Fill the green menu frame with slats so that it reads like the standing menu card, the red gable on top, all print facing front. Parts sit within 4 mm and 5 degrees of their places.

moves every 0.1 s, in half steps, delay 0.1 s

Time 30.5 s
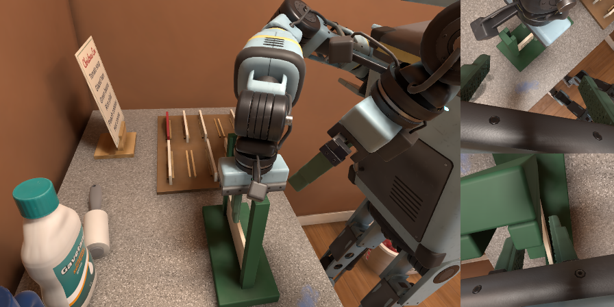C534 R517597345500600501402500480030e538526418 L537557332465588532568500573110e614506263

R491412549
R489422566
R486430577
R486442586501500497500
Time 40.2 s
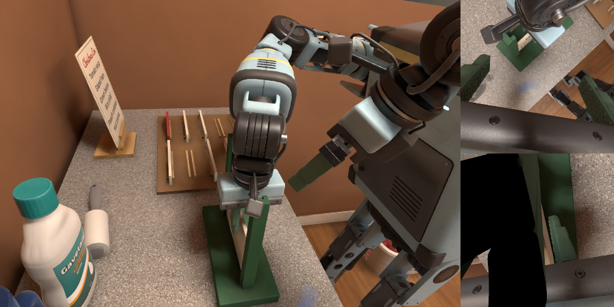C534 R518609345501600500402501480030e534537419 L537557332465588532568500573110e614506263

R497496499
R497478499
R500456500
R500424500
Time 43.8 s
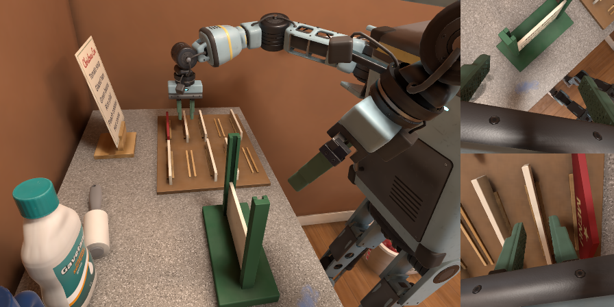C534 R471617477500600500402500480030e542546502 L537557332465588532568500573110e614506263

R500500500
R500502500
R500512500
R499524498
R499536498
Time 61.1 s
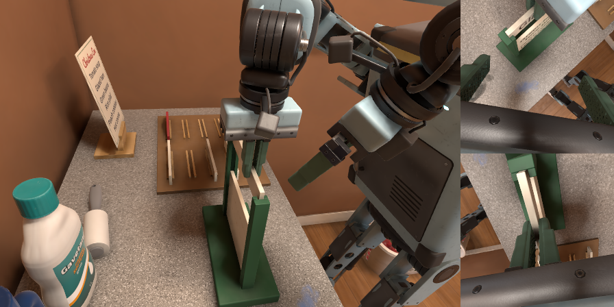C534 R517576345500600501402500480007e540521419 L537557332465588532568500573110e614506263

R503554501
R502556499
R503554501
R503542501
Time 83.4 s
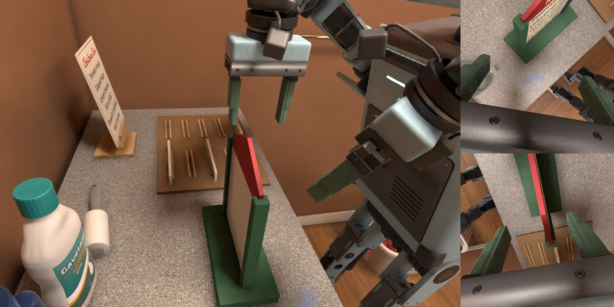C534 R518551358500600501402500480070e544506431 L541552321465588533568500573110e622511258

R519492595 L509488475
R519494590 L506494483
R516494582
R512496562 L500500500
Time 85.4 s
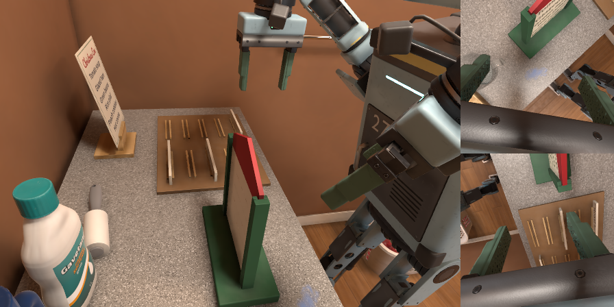C534 R522549383500600501402501480070e543502457 L542551318465588532568500573110e625512256

done
